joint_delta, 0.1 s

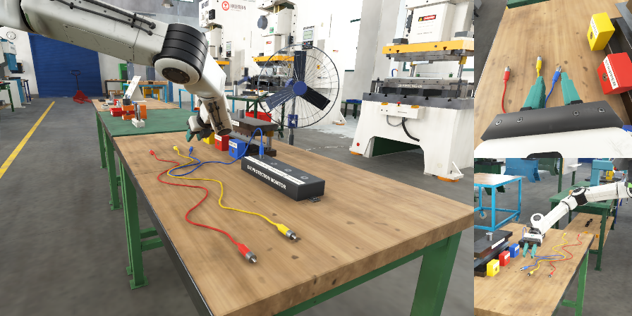R joints 43 77 -120 75 -27 32 -92, 910 130 67, 19 77 -61, 97 -24 0, 33. Torso joints 453. Base. Camera 248 -726 295, 70 66 -28, 69 -72 1

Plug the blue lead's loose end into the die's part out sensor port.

R500502497512498478515501 B500500500
